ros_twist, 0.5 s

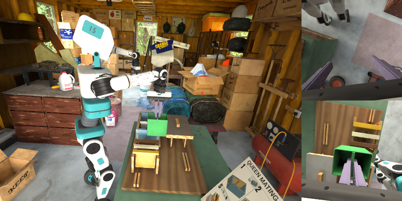R 311 -497 256, 0 -1 -100, -88 47 -1, 7. L 439 199 267, 0 0 -100, 0 100 0, 128. Base. Camera -101 -1201 689, 42 83 -37, 90 -44 5

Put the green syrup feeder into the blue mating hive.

right_twist: {linear: {x: 0.003, y: 0.197, z: -0.002}, angular: {x: 0.00, y: 0.00, z: 0.00}}
right_gripper: {position: 0.000}
left_twist: {linear: {x: 0.000, y: 0.000, z: 0.000}, angular: {x: 0.00, y: 0.00, z: 0.00}}
left_gripper: {position: 0.128}
cmd_vel: {linear: {x: 0.000, y: 0.000}, angular: {z: 0.000}}
